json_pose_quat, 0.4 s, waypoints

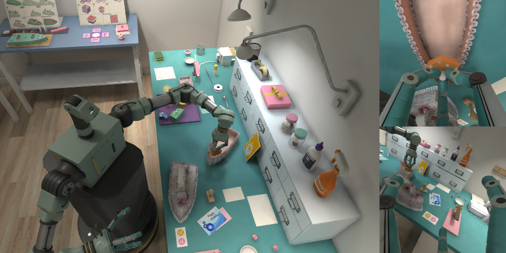R 401 -216 275, 57 82 -7, 81 -58 -12, 142, tips 0 -82 147, 71 41 147, -71 41 147. L 501 422 100, -6 -11 -99, 93 34 -10, 9, tips 0 13 145, 11 -6 145, -11 -6 145. Base. Camera 717 -453 1304, -27 59 -76, 90 44 3
{"right": {"position": [0.401, -0.216, 0.275], "rotation": [0.350, -0.668, -0.298, -0.585], "gripper": 0.142, "thumb": [0.000, -0.082, 0.147], "index": [0.071, 0.041, 0.147], "middle": [-0.071, 0.041, 0.147]}, "left": {"position": [0.501, 0.422, 0.100], "rotation": [0.007, 0.570, 0.819, -0.063], "gripper": 0.009, "thumb": [0.000, 0.013, 0.145], "index": [0.011, -0.006, 0.145], "middle": [-0.011, -0.006, 0.145]}, "base": [0.000, 0.000, 0.000]}

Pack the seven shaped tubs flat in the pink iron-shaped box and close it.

{"right": {"position": [0.400, -0.216, 0.275]}, "left": {"position": [0.497, 0.411, 0.068], "rotation": [0.008, 0.571, 0.819, -0.063], "gripper": 0.000, "thumb": [0.000, 0.001, 0.138], "index": [-0.005, 0.003, 0.135], "middle": [0.004, 0.004, 0.135]}}
